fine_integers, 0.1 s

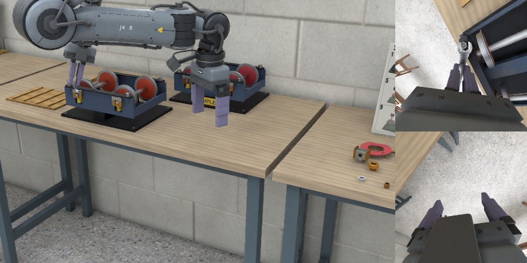R 160 -247 210, 0 0 -100, 0 -100 0, 94. L 37 398 142, -30 -2 -95, 94 -18 -29, 13. Base. Camera -439 -1191 638, 47 79 -39, 86 -52 0
15972,-24654,21023,-31408,59,-22,9400,3683,39838,14173,-22517,-18891,3718,1309,0,0,0

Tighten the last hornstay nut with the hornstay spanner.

15987,-24654,21055,-31408,56,-27,9400,3536,39862,13976,-22531,-18915,3592,607,2,1,0
